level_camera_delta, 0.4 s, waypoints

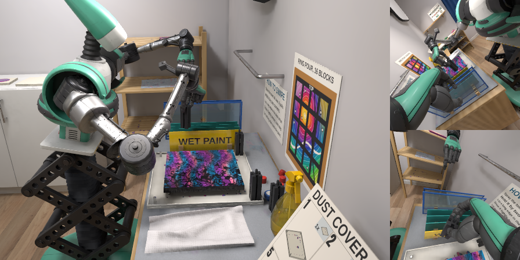R -42 402 1190, -23 95 21, 43 -10 90, 24, tips 16 26 125, 23 65 125, 7 64 126, -10 43 56, -22 42 51. L -64 357 1460, -1 98 -22, 4 22 98, 14, tips 15 -27 125, 15 -67 125, 6 -43 74, -10 -40 66, -21 -39 60. Base. Camera 613, -1 39 92, 100 2 0

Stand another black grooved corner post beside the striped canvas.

R415535468499452503485t502529490i498487496m499485494r500500500l500500500 L500500500500500500499t500500500i500500500m500499499r500500500l499500500 B500500500
